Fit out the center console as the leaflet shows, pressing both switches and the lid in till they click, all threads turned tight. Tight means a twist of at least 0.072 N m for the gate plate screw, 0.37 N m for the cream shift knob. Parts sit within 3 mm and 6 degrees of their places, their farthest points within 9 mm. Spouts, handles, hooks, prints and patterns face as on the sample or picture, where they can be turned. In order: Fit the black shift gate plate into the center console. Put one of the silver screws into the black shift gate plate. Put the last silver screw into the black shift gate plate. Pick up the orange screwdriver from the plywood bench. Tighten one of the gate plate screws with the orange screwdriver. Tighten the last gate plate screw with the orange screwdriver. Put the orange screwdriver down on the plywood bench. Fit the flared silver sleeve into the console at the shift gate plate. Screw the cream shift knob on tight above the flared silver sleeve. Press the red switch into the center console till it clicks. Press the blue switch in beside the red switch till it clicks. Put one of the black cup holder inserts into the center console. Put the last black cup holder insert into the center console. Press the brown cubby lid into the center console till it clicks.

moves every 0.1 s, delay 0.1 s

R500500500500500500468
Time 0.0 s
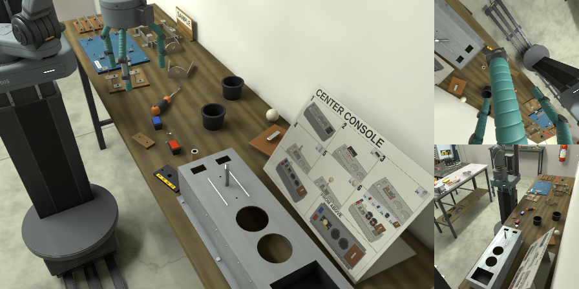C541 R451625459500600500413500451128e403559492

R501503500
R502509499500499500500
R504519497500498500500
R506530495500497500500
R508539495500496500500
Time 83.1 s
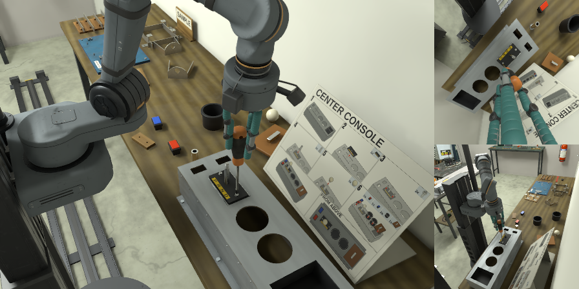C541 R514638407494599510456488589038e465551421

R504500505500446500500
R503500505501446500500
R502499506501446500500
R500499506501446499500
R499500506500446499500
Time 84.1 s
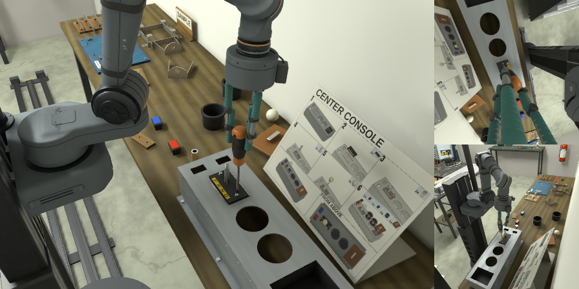C541 R515638413495599489452487413038e463550424

R493500501500445501500
R494500500500446501500
R495500499500447501500
R494500498500446501500e481500482
R494499496500446501500
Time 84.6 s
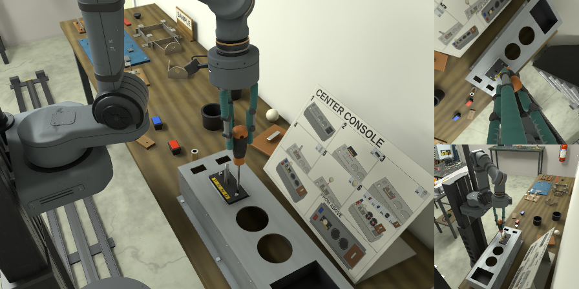C541 R511638413507599489551487415038e451548421

R496499494500446501500
R498500494500446501500
R498500495500448501500
R499500495500457500500
R500500496500469500500
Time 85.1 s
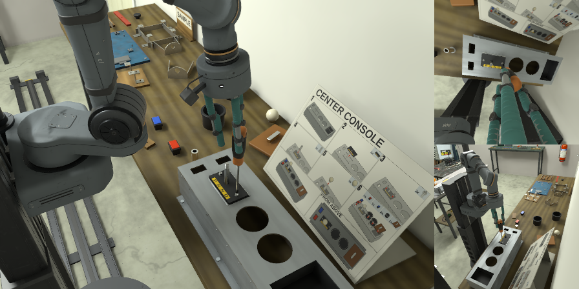C541 R510638411512599499599488497038e444548409

R500500498500484500500
R500499500500495500500
R500499501
hold
hold
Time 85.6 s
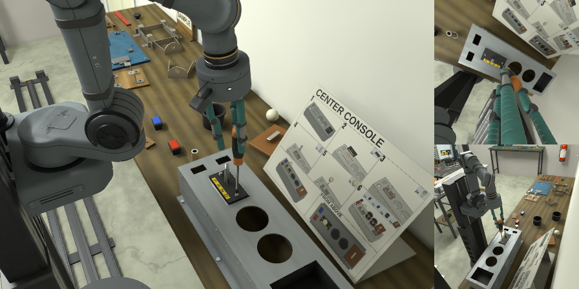C541 R509638410512599502598488518038e444548405

hold
R500500500
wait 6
R500502500
R500504501
R500505501
R500504500500502500500
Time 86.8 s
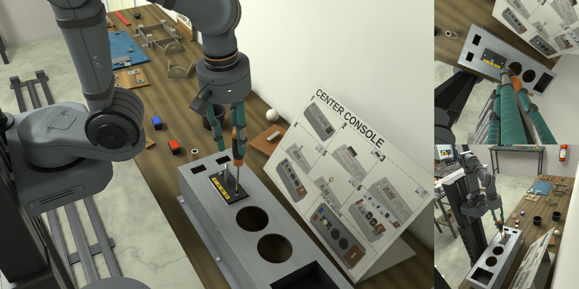C541 R510639410512599502598488518038e444548406

R500503501500511500500
R500502502500524500500
R501502504500538500500
R502502506500549500500
R503502506500554500500
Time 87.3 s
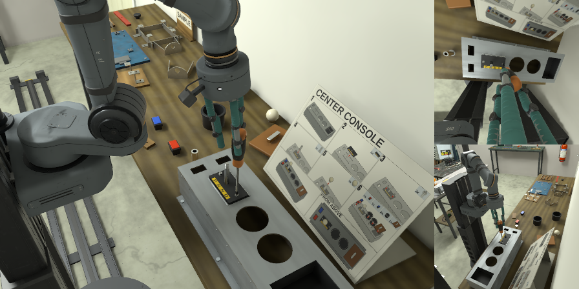C541 R510640411512599497596488474039e444548410

R504502505500555500500
R505502504501555500500
R506502503501555500500
R506502501501555500500
R506502500501555499500
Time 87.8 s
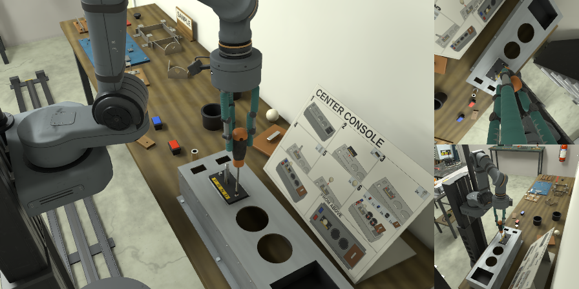C541 R512640414504599488537488408039e453548421

R505502499500555499500
R505502498500555499500
R505502497500555499500
R505502496500556500500
R504502495500556499500
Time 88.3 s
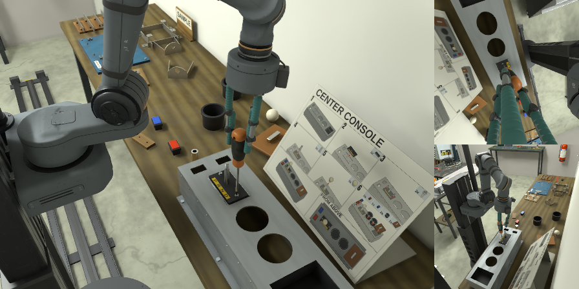C541 R515640413491599491431487428039e464550424

R502502495500555499500
R501502494500555499500
R500502494500555499500
R499502494500555500500
R498502495500555500500
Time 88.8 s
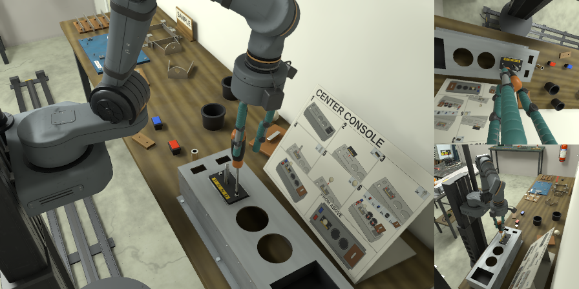C541 R516640409488599504403488523039e469551421

R497502496499555500500
R496502497499555500500
R496502498500555500500
R496502498500553500500
R497502499500544501500
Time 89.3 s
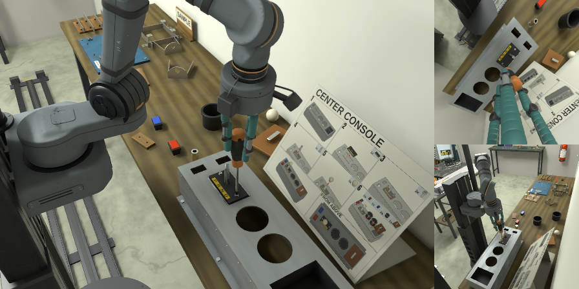C541 R513640407497599512471487595039e465551421

R498501500500532501500
R499498501499517500500
R500495501499503500500
R501495500500489500500
R503498499500477500500
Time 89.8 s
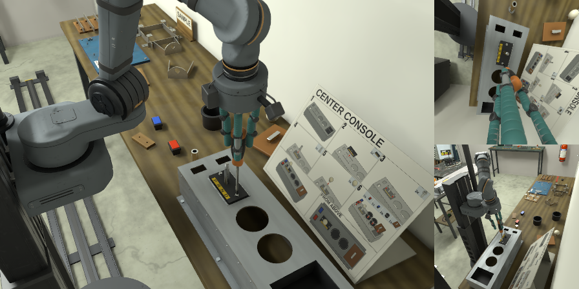C541 R512638407501599512506488599039e460550424

R505500500500462500500
R506500501500451500500
R506500503501447500500
R505500504501446500500
R503500505500445499500
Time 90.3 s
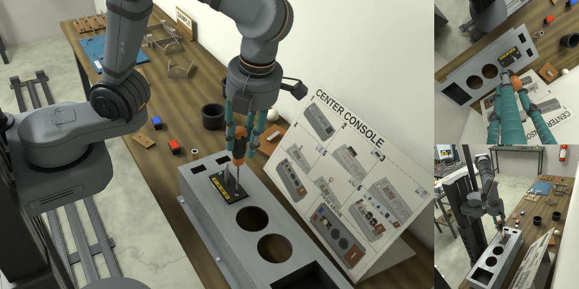C541 R515638408491599509431487571039e467551421

R503500505500446499500
R501499506500446500500
R500499506501446500500
R499500506501446500500
R498500506500446500500
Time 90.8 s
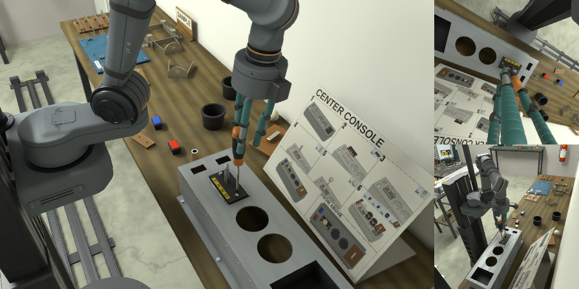C541 R516638411488599497404488476039e468551422

R497500505500446500500
R496500504500446500500
R495500503500446500500
R494499502500446500500
R494499501500446501500
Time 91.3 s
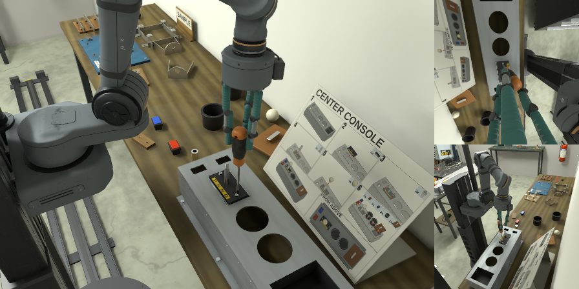C541 R514638413497599488471488405039e461549424

R494500500500446501500
R494500499500446501500
R494500498500446501500
R495499496500446501500
R496499495501446500500
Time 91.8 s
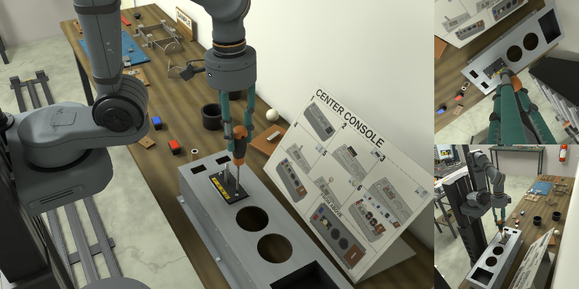C541 R511638413508599490567487427039e449548419

R497500494501445500500
R498500494500448500500
R499500496499457500500
R500500497500469500500
R500500499500484500500
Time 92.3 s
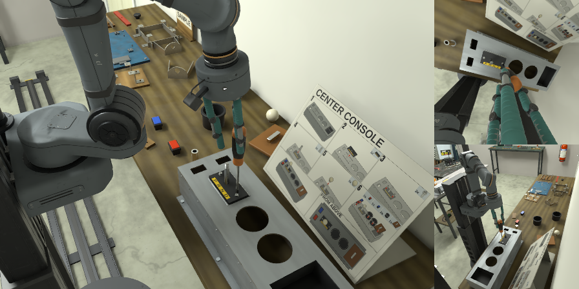C541 R510638410513599501599487509039e443548408

R500500500500495500500
hold
hold
hold
hold
hold
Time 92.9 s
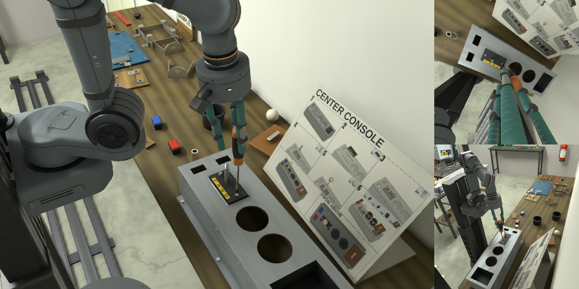C541 R510638410512599502598487518039e444548406

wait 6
R499501499
R499503498
R500504499
R500504500500502500500
R500503501499511500500
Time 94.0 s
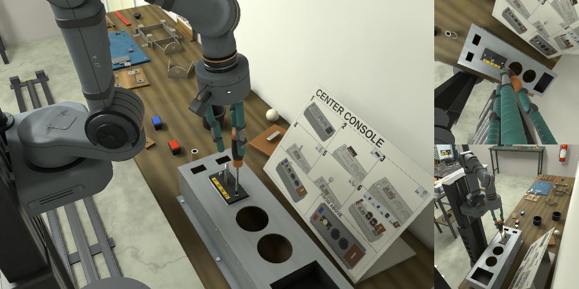C541 R509639410512599503598487518039e444548406

R500502503499523501500
R501502505499538501500
R501502505500550500500
R502502505500554500500
R503502505500555500500
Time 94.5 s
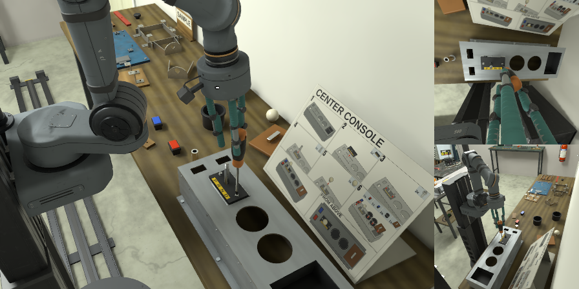C541 R510640412512599495593487464039e445548413

R505502504500555500500
R505502503500555500500
R506502501500555500500
R506502500500555500500
R505502499500555499500
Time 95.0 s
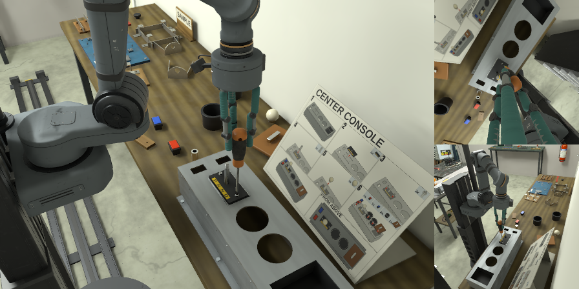C541 R512640414501599487517487402038e455548422

R505502498499555499500
R505502497499555500500
R505502496500555500500
R503502494500555499500
R502502494499555499500
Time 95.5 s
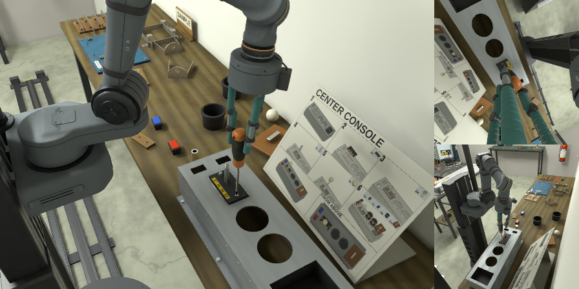C541 R516640413489599492424487436038e467551424

R501502494499555500500
R500502494499555500500
R499502494499555500500
R498502494499555500500
R497502495499555500500
